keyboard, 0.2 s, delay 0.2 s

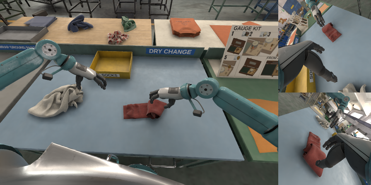R 97 476 292, -23 97 8, -92 -24 32, 56, tips 15 11 124, 21 82 126, 4 82 125. L -234 434 361, -8 100 -1, -99 -8 -12, 96, tips 15 12 123, 21 -106 124, 4 -106 125. Base. Head 15 53. Camera 1395, 0 80 60, 100 0 0

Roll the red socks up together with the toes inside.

R> d3 f15 s1 e2 j1 x1
